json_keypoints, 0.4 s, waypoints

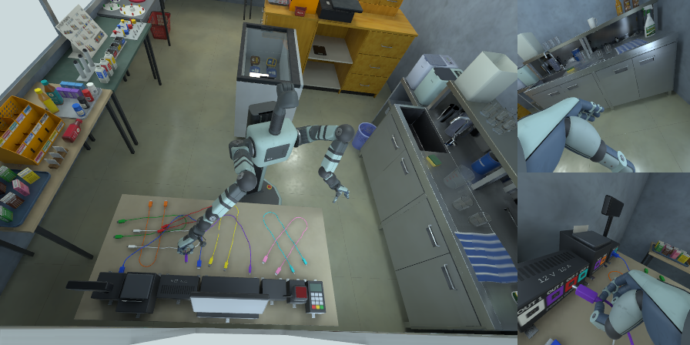R 466 -612 109, 48 -13 -87, -26 -97 0, 0, tips 15 30 90, 16 44 92, 6 38 53, -8 35 48. L 463 313 134, 42 0 -91, 0 -100 0, 81, tips 13 10 103, 18 -89 104, 3 -89 105, -11 -90 102. Base. Camera 828 -522 1336, -48 30 -83, 37 92 12
{"right": {"points": [408.3, -596.8, 212.9, 468.4, -602.2, 108.7, 463.2, -621.5, 108.6], "thumb": [15.0, 29.9, 90.1], "index": [16.2, 44.4, 91.7], "middle": [5.8, 38.1, 53.4], "ring": [-8.4, 35.2, 48.4]}, "left": {"points": [412.2, 313.1, 243.2, 462.7, 262.4, 134.5, 462.8, 363.0, 134.2], "thumb": [12.6, 10.3, 103.3], "index": [17.8, -89.0, 104.3], "middle": [3.4, -89.5, 105.3], "ring": [-10.6, -90.1, 102.1]}, "base": [0.0, 0.0, 0.000]}

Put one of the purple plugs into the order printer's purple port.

{"right": {"points": [407.4, -597.6, 213.3, 467.8, -602.5, 109.2, 462.5, -622.2, 109.1], "thumb": [15.2, 34.4, 87.9], "index": [16.9, 40.0, 89.3], "ring": [-8.4, 35.2, 48.3]}, "left": {"points": [410.7, 312.1, 244.0, 461.3, 261.7, 135.2, 461.3, 362.3, 135.1]}, "base": [-2.6, -75.1, -0.124]}
